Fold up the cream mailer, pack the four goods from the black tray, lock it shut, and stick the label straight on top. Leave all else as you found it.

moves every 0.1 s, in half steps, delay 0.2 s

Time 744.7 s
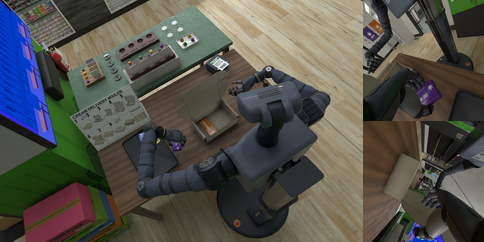C560 R521786456409526532467499406062t515508624i521585625m504585625r488586621l473588609e625769408 L435798376501600499400501500050t516488624i521423626m504424626r488424622l473427610e409746302

L620492582502470499500
L618492582502470499500
L618492582502472499500
L618494582502472499500
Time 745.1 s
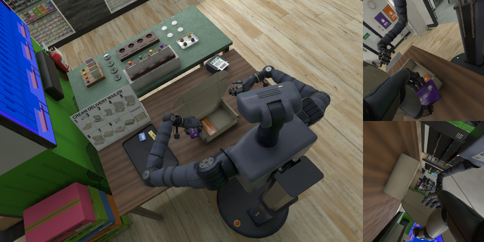C560 R521786456409526532467500406062t515508624i521585625m504585625r488586621l473588609e625769408 L461796394501600500403501478050t515489624i521424625m504424626r488424622l473427610e412753315

L618496582502470499500
L615504582502470499500
L607522575503474501500
L570568556503482501500
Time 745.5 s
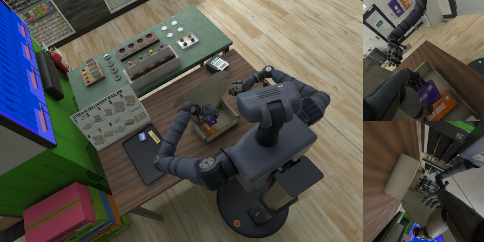C560 R521786456409526532467500406062t515508624i521585625m504585625r488586621l473588609e625769408 L487795412502600500410501457050t515489624i521424625m504424626r488424622l473427610e422760335

L530610532502490499500
L505612513
L496590505
L496558502
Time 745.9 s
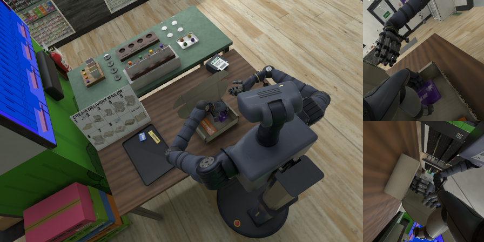C560 R521786456409526532467499406062t515508624i521585625m504585625r488586621l473588609e625769408 L500814423502600500415502447050t515489624i521424625m504424626r488424622l473427610e436769345

L498530501501500502500t500486499i500507499m500505499
Lt500495500i500502500m500502500r500501500
L498500501t500501500i500499500m500499500r500499500l500499500
Lt500502500i500498500m500498500r500497500l500497500
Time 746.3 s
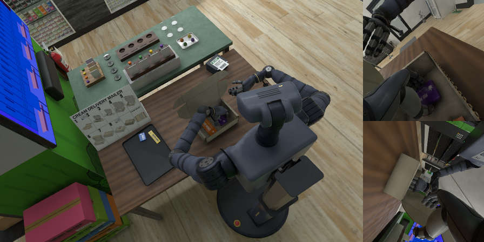C560 R521786456409526532467499406062t515508624i521585625m504585625r488586621l473588609e625769408 L499822423501600500415501447051t515489624i521423625m504424626r488424622l473427610e438772344

Lt500503500i500497500m500496500r500496500l500496500
Lt500504500i500496500m500496500r500495500l500495500
Lt500506500i500491500m500491500r500490500l500486500
Lt500502500r500492500
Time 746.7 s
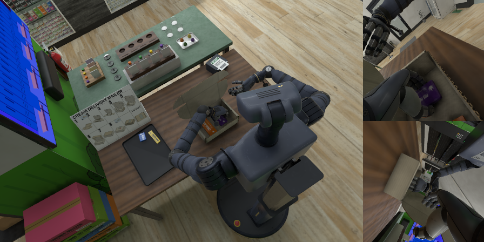C560 R521786456409526532467499406062t515508624i521585625m504585625r488586621l473588609e625769408 L499822423501600500415501447058t515493624i521420626m504420626r488420622l473423610e438772344

hold
L501494497l500498499
L503464496t500499500e487484505
L502430495
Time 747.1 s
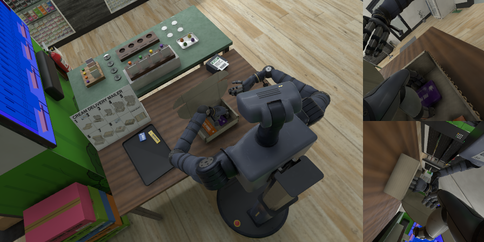C560 R521786456409526532467499406062t515508624i521585625m504585625r488586621l473588609e625769408 L499822423501600500415501447068t515495624i521412626m504413626r488412622l473412610e438772344

L500392491
L491374482501496502500
L448406457502484504500
L407452431501474506500i500499500m500499500r500499500l499496499
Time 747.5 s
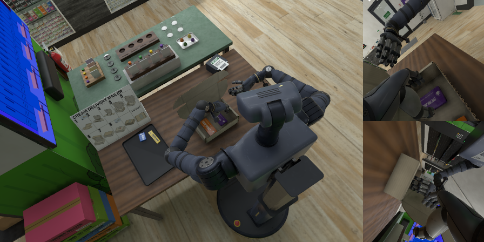C560 R521786456409526532467499406062t515508624i521585625m504585625r488586621l473588609e625769408 L499800421501600501416501446067t515494624i521412625m504412626r488412622l473413610e432764345

L384480417502468508500
L377492413504466507500t500501500l499496499
L380498414505466509500
L382498418503466510500m500499500r500499500
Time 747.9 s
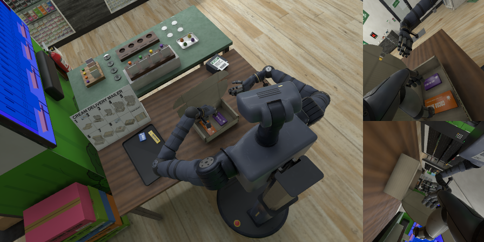C560 R520786456409526532467499406062t515508624i521585625m504585625r488586621l473588609e625769408 L475793404495600504430499428068t515495624i521412626m504412626r488411622l472410609e417759322

L382498418502466508500
L379498417502466508500t500501500i500499500
L377498420503466510500
L376500436504464512500t500501500i500499500m500499500r500499500l500499500
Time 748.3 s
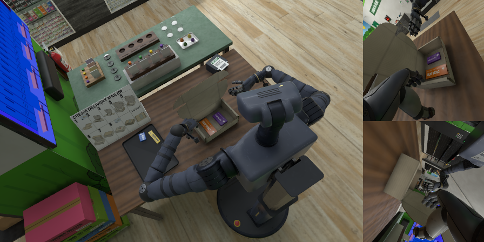C560 R521786456409526532467499406062t515508624i521585625m504585625r488586621l473588609e625769408 L449793386488599504452498412069t515495624i521411626m504411626r488410622l472409609e409744291

L375502487504458512500
L371504539504454512500t500501500i500499500r500499500
L372508570505452513500e496544548
L373508581505452513500t500501500i500499500m500499500r500499500l500498499e496554565
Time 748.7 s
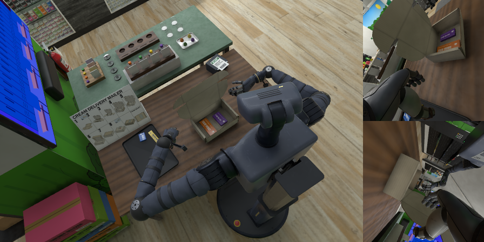C560 R521786456409526532467500406062t515508624i521585625m504585625r488586621l473588609e625769408 L424792380479598503477498403071t515496624i521410626m504410626r488410622l472409609e409732278

L377506583505452513500
L379508580507454514500t500501500i500499500m500499500r500499500
L377520567507460512500
L379536550503468510500
